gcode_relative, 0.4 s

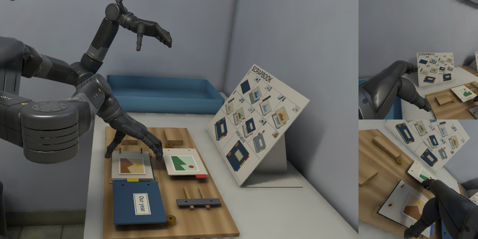R 466 -143 44, 3 -4 -100, 100 0 3, 96, tips 15 -24 116, 21 118 117, 4 118 118, -13 119 114, -28 114 95. L 548 282 292, 21 -72 -65, -96 -3 -28, 96, tips 15 12 123, 21 -106 124, 4 -106 125, -13 -107 122, -28 -104 102. Base. Camera 405 -1064 521, 18 92 -36, 98 -16 10

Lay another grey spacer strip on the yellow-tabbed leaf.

T1 G91 G1 X-0.1 Y-0.1 Z20.9 A1.9 B1.1 C0.7 S96.0
